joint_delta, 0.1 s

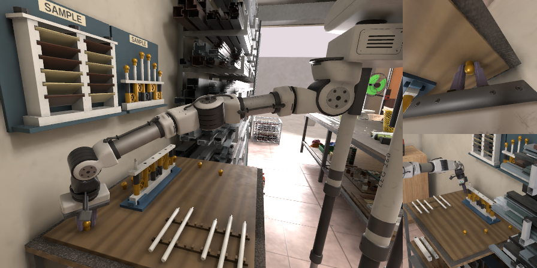R joints -10 83 -114 38 85 -68 88, 895 285 36, 26 -17 -95, 55 83 0, 22. Torso joints 646. Base. Camera 448 700 447, 24 -94 -24, -96 -26 4

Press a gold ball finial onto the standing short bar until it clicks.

R513513502527498489519478 B500500500
